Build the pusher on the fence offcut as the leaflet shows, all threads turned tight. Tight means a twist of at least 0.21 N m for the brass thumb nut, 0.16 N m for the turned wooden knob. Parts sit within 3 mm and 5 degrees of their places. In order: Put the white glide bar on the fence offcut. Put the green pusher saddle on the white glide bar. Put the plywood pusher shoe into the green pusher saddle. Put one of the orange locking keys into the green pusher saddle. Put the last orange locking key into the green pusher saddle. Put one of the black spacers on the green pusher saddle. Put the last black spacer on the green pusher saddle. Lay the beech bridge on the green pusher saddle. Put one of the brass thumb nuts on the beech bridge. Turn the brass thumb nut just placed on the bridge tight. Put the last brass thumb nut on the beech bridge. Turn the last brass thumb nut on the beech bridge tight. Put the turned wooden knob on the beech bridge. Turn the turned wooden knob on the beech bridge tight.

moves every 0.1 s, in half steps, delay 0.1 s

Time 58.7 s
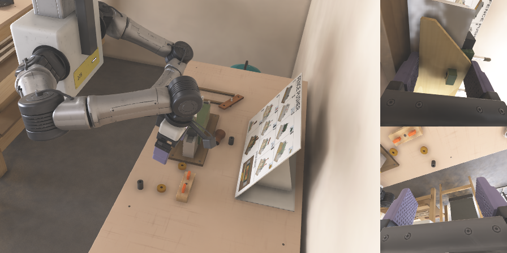C539 R496676446481598508461500408094e424643434 L515729555597500477500400500071e498715641

L508500499
hold
hold
L502498499500500500500
hold
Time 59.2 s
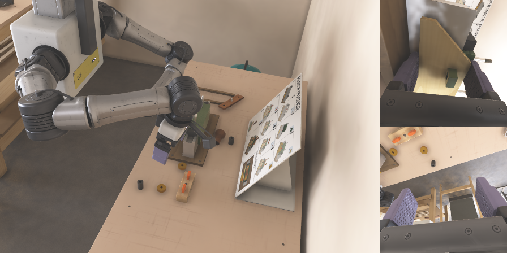C539 R496676446481598508461500408094e424643434 L515729554597500477500400500071e498715641

hold
hold
L502500499500500500510
L502500499500500500504
hold
hold
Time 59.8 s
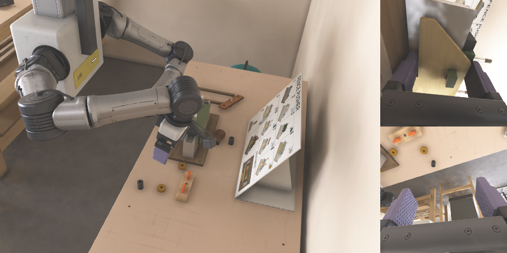C539 R496676446481598508461500408094e424643434 L515728554597500477500400500075e498714641

hold
hold
R501502502500500500460 L500500500
R504512509500500500460 L493500503
R506528519499498498460 L481502506
R511548535498496496500 L465502511e486524504
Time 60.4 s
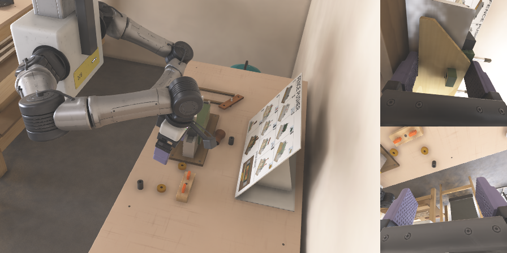C539 R496677447481598508461500408094e425643434 L514729555597500477500400500075e498715641

R516566546498496495500 L459498516502498505500e479534511
R519578553497494493460 L472486536505498522500
R521582558498492490463 L491472559510498542500
R523584562497490488500 L503466571513500555500
R523584562497490488500e527520508 L505466572516500561500e513444569
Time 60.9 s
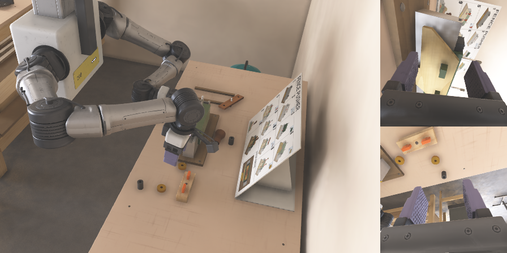C539 R501696460487599505466500406053e428648434 L508725564595521478521402495075e495718648

R521584558495490489500 L505468566515500563500e515434563
R522584556497492488500 L503468562515500565500e510438559
R521582554497492488500 L501470563515500565500
R518576551498492490500 L499470564515500565500
R514566542499494492500 L499468564515500565500e501422558
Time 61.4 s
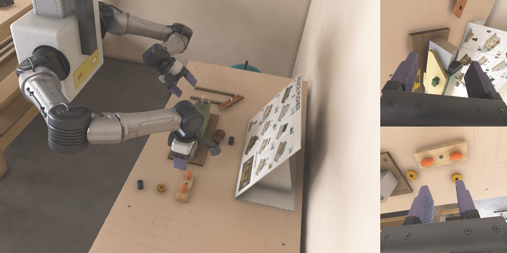C539 R507719476497600501475500403039e438656437 L509716583564576485574435483075e497701667

R511556530499496494500 L500466565515500565500e500408559
R507538516 L501460572516500567500e492408560
R503524507 L499454577515500565500e484418557
L502442589515500559500e473418564
L506436598513500549500e465420564
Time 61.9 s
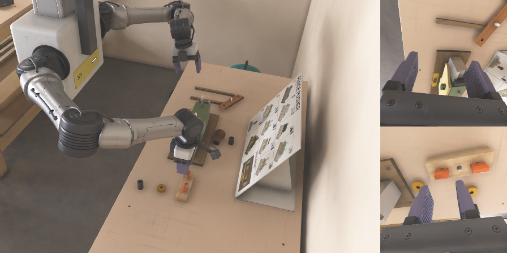C539 R508729481500600500476500403039e442660439 L509704602513599497596487477075e494679682

L510432603507500530500e454434568
R500502500500498500500 L512436597e447458564
L511446585e451476557
L511454570
L509464551
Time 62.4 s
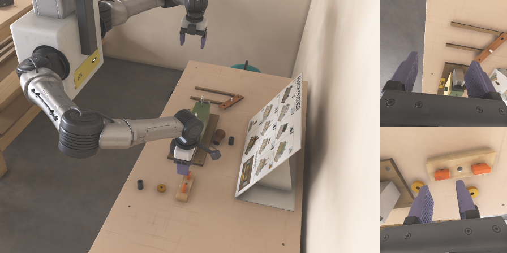C539 R508729481500600500477500403039e441660439 L512689626500600500597500477075e482668697

L506476534
L504490518
hold
hold
hold
hold
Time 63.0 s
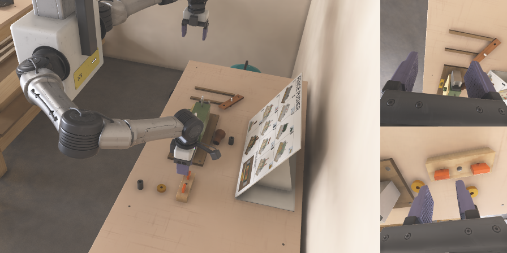C539 R508729481500600500477500403039e441660439 L513686630500600500597500477075e479667700

R498510501500502500500 L500500500
R498522501
R498532501e505508502
R500536500
R500530500
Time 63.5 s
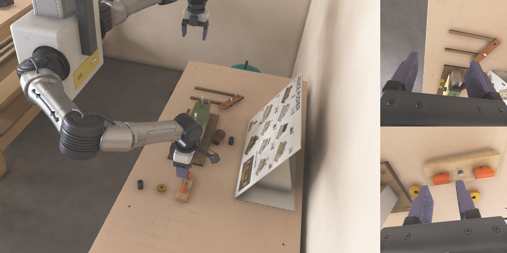C539 R508734481500600500476500403039e443662439 L513686630500600500597500477075e479666700

R500522500
hold
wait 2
R500500500500500500462
hold
hold
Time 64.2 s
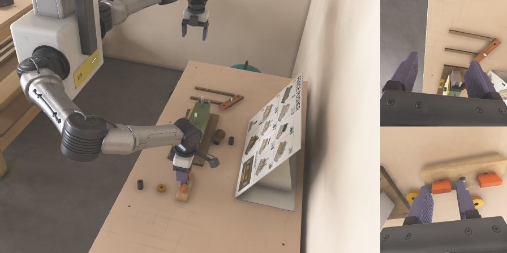C539 R508737481500600500476500403039e443663440 L513686630500600500597500477075e479666700

hold
hold
hold
hold
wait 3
R500488500
